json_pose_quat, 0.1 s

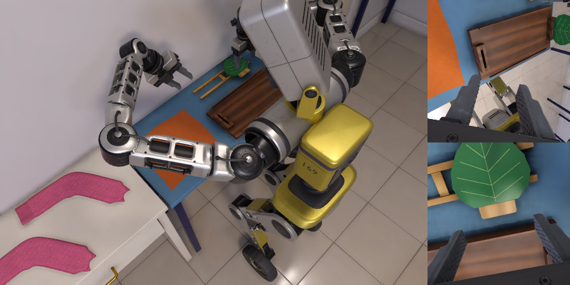R 476 -243 872, 0 0 -100, -1 -100 0, 82. L 427 106 1052, -19 -54 -82, -37 -73 57, 44. Base. Camera -206 489 1796, 43 -32 -84, -69 -72 -8
{"right": {"position": [0.476, -0.243, 0.872], "rotation": [0.000, -1.000, 0.007, 0.001], "gripper": 0.082}, "left": {"position": [0.427, 0.106, 1.052], "rotation": [0.298, 0.931, -0.210, -0.034], "gripper": 0.044}, "base": [0.000, 0.000, 0.000]}

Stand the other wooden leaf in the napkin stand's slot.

{"right": {"position": [0.476, -0.243, 0.862], "rotation": [0.001, -1.000, 0.007, -0.002]}, "left": {"position": [0.427, 0.108, 1.053], "rotation": [0.299, 0.931, -0.205, -0.037]}}
